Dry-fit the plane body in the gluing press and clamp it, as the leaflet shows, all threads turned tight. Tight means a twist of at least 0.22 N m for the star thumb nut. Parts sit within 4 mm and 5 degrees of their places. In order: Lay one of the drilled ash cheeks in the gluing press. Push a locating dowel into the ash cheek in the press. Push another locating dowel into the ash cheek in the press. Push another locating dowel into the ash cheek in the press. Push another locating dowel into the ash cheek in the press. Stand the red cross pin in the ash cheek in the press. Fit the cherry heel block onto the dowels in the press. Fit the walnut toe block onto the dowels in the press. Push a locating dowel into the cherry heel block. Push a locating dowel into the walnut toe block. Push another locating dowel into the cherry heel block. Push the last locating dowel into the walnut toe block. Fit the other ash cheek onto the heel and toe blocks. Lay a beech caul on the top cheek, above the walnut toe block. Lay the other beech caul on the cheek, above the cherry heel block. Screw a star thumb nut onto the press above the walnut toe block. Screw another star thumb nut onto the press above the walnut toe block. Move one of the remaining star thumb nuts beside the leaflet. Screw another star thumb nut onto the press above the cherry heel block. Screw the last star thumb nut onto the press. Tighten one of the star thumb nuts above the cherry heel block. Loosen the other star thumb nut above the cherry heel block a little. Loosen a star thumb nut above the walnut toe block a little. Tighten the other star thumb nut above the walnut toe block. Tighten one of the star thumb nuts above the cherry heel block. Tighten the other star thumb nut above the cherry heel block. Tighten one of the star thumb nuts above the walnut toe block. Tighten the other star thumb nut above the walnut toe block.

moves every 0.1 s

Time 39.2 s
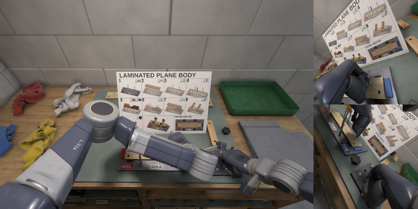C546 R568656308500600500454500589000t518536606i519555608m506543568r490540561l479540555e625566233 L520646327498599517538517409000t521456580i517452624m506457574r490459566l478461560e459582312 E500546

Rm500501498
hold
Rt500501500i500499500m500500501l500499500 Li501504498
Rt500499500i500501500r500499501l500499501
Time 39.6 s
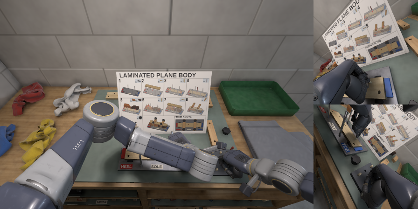C546 R568656308500600500454500589000t518535606i519555608m507544567r490541560l479540554e625566233 L520646327498599517538517409000t521456580i518453624m506457574r490459566l478461560e459582312 E500546

Rt500498500i500502500 Li500503499
Rt500496501i500504500
Rt500495501i499505500
Rt500498500i499506500m500500503r500500502l500500502
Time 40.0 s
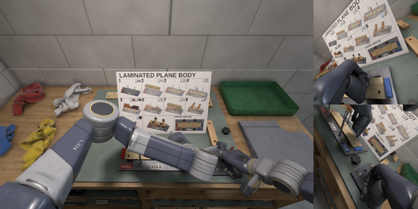C546 R568656308500600500454500589005t518532607i518559608m507544568r490540561l479540554e625566233 L520646327498599517538517409000t521456580i517453624m506457574r490459566l478461560e459582312 E500546

Rm500500505
Rm500500505r500500502
Rm500500502r500500502l500500502
Ri500500499m500500502r500500502
Rr500500502
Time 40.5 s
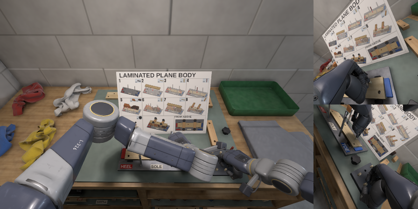C546 R568656308500600500454500589007t518532606i518563608m507543574r490540564l478539558e625566233 L520646327498599517538517409000t521456580i517452624m506457574r490459566l478461560e459582312 E500546

Rr500500502l501500502
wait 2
Rt500505500i501495500
hold
Ri501495500 Li500503499
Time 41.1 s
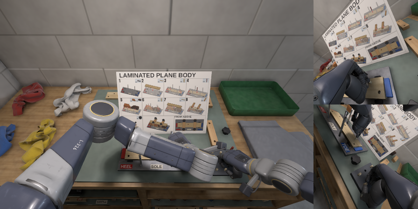C546 R568656308500600500454500589001t518535606i519559608m507543574r490540566l479539559e625566233 L520646327498599517538517409000t521456580i517453624m506457574r490459566l478461560e459582312 E500546

Ri500495500
Ri500495500
Rt500497499i500500499
Rt500501498i500499498m500500499r500501499l500500499
